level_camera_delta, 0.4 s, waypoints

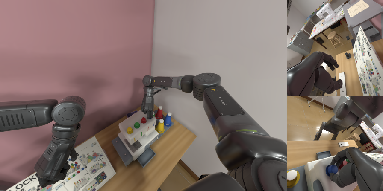R 42 512 412, 0 100 0, -11 0 -99, 19, tips 13 30 124, 25 63 125, 6 64 124, -9 41 60, -21 40 54. L -266 398 96, 0 100 0, 49 0 87, 35, tips 16 -22 124, 24 -71 126, 6 -72 125, -10 -40 66, -22 -40 59. Base. Camera 781, 0 64 77, 100 0 0

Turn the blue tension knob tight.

R501500500500596500485t507523492i497488496m500489496r499501497l500501497 L501500500500500500499t500500500i500501500m500500500r500500500l501500499 B500500500
